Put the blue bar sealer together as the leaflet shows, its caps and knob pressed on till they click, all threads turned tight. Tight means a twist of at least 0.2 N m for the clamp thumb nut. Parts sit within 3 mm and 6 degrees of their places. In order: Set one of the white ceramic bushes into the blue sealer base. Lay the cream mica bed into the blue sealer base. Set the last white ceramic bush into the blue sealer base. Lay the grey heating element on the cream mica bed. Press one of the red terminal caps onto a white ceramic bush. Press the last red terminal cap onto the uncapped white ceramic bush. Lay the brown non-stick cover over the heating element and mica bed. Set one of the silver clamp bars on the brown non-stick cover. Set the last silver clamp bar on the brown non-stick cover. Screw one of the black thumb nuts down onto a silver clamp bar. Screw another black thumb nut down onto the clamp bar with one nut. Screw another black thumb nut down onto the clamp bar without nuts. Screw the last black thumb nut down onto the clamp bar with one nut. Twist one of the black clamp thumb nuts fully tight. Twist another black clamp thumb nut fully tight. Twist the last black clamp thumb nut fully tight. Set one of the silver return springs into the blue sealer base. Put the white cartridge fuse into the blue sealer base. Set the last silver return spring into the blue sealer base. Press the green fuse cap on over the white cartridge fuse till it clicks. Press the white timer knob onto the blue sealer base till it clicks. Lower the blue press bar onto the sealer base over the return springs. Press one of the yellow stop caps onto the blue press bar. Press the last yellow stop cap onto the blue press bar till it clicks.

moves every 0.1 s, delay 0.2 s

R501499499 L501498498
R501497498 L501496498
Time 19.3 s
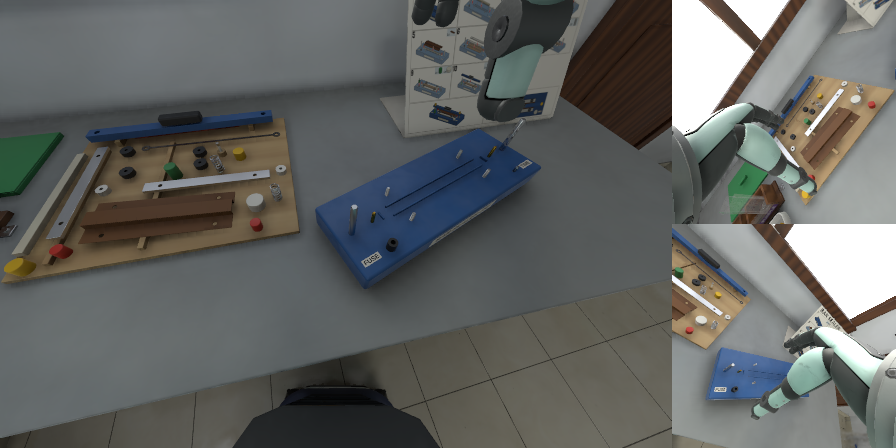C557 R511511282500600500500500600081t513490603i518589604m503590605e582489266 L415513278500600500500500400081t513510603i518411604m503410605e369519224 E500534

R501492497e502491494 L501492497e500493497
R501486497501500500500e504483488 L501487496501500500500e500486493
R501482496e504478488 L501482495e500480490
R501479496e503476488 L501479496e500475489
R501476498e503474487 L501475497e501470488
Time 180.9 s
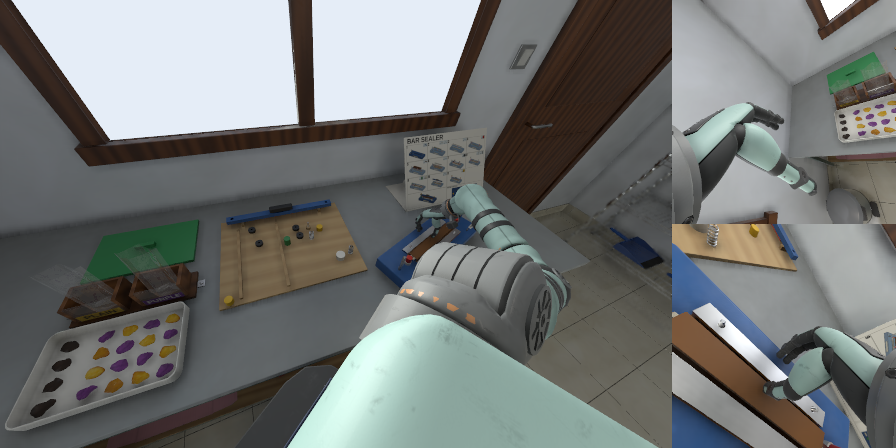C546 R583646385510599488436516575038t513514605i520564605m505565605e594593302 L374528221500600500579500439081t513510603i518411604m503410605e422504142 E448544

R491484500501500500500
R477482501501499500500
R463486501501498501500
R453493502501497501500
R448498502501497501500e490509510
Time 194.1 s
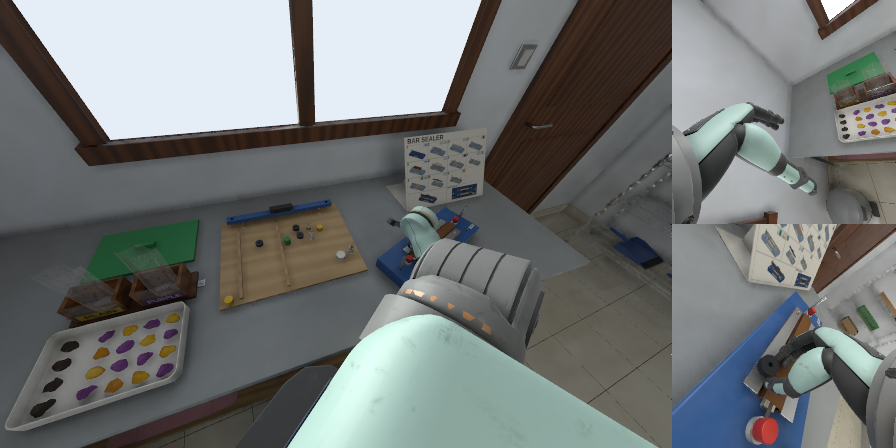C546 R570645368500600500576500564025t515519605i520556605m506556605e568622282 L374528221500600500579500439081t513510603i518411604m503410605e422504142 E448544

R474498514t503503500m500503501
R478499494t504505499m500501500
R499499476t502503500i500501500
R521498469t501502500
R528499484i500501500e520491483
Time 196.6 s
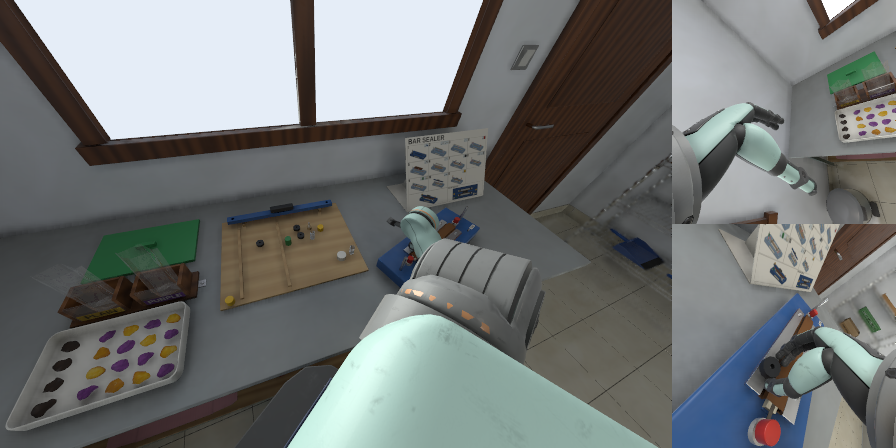C546 R570646369500600500576500565030t512517605i520561605m506559605e570621282 L374528221500600500579500439081t513510603i518411604m503410605e423504141 E448544

R479499494t504506500e487507497
R499499477t501502500m500501500e502503477
R520499470e515496468
R527499484m499494499e518492482
R522498505
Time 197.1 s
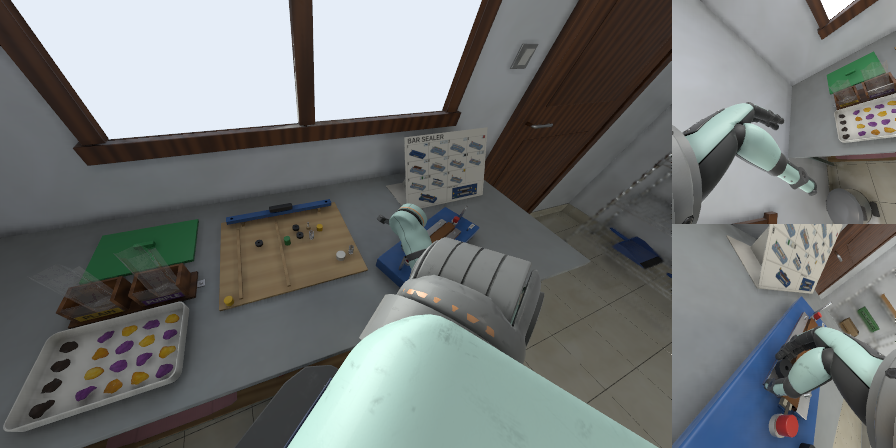C546 R564645368500600501576500565034t513518605i521563606m506567606e565623284 L374528221500600500579500439081t513510603i518411604m503410605e422504141 E448544

R507498520i499496500m498499500
R488499526i500499500m498502500
R476499513m499501500
R479499494t505506499m500501500
R499499477t502502499e504501477
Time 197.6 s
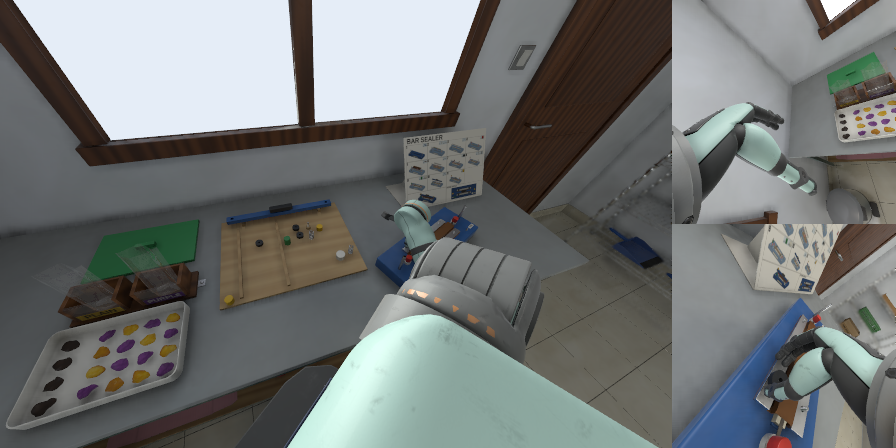C546 R565645375500600500576500565033t511515605i520560605m505559605e566622289 L374528221500600500579500439081t513510603i518411604m503410605e422504142 E448544

R520499470e519494468
R527499484t499500500e519492483
R522498505i498494499e512493505
R507498520m497499500e499498523
R486499526i499499500m498502500e486503530
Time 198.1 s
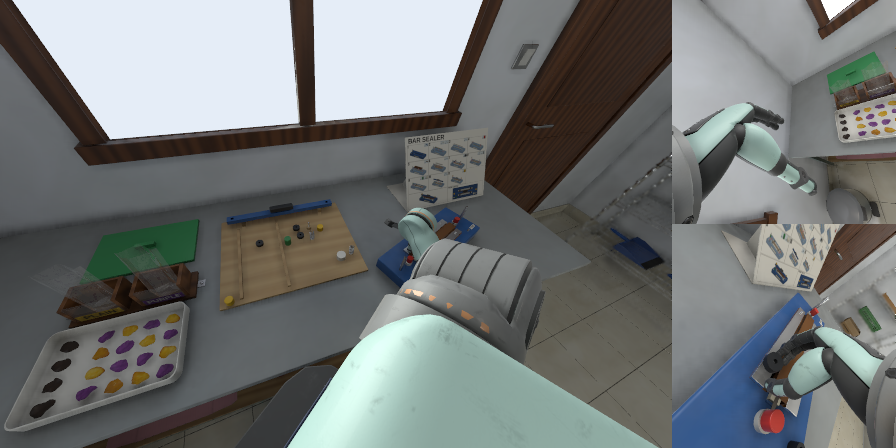C546 R568645367499600501576500566029t513518604i521562606m508558605e570621280 L374528221500600500579500439081t513510603i518411604m503410605e422504141 E448544

R475499514t504503500e482507518
R479499495t505506500m500501500
R499499477t502502500
R520499470
R528499484
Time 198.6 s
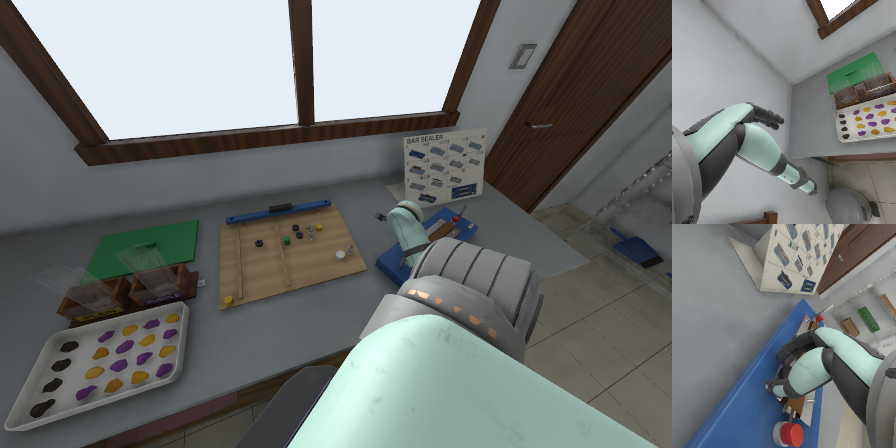C546 R562645371500600500576500565031t513518604i520560605m506563605e564623288 L374528221500600500579500439081t513510603i518411604m503410605e422504141 E448544

R522499505m499495499e515492505
R506498520m498499500e502497523
R487498526m498501501e487503530
R476499514m500501501e482506517
R479500494t504506500m500501500e486507497
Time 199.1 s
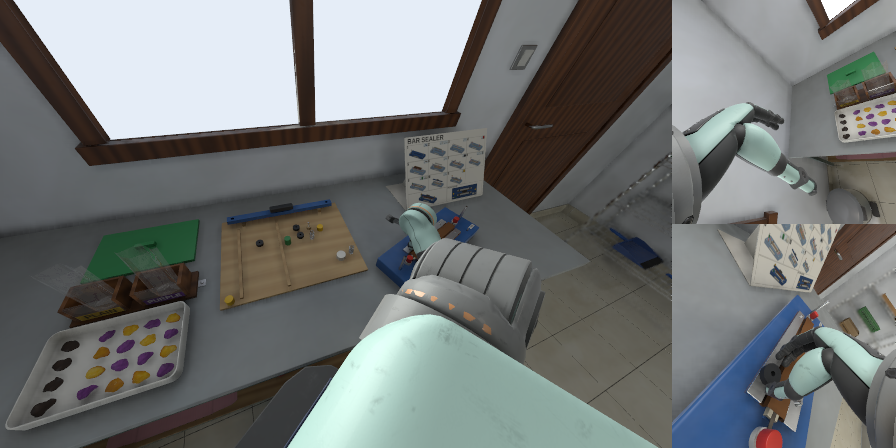C546 R568645372499600500576500565034t509513605i520560605m506559605e569621286 L374528221500600500579500439081t513510603i518411604m503410605e422504142 E448544

R499499477t501502500m500501500e501503477
R520498470e516496468
R527499484e518492482
R522499505m499496499e512493505
R506498520m498500500e499498523
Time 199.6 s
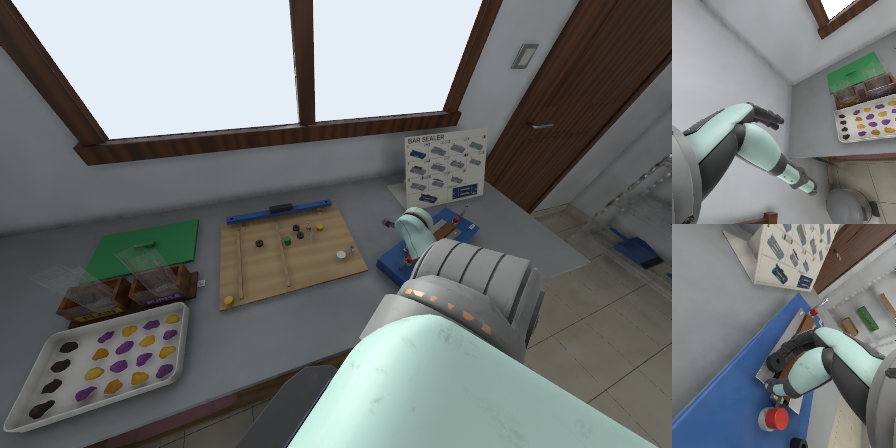C546 R567645366499600501576500565033t513518605i521565606m507563606e568622281 L374528221500600500579500439081t513510603i518411604m503410605e422504141 E448544

R488498525m498502500e487503530
R477499513m499501500
R479500494t503506499m500501500
R499499477t501502500
R520498470e517495468
